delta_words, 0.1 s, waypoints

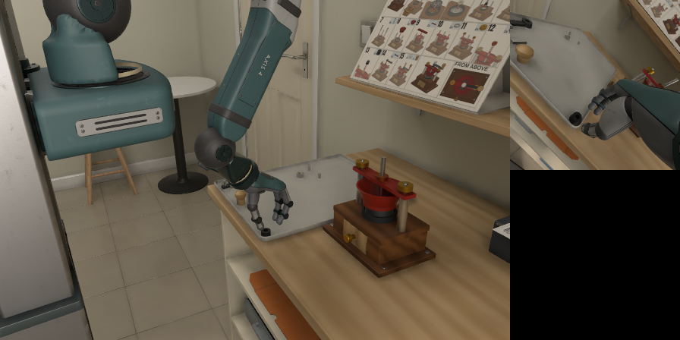R 11 472 799, 3 100 2, 85 -4 53, 29, tips 15 25 125, 24 69 125, 6 68 125. Base. Camera 525, -2 40 92, 100 4 0

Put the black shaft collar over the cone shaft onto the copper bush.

R left 5 down 15 away 10 tipaway 0 open 1t500500500i500500500 B500500500
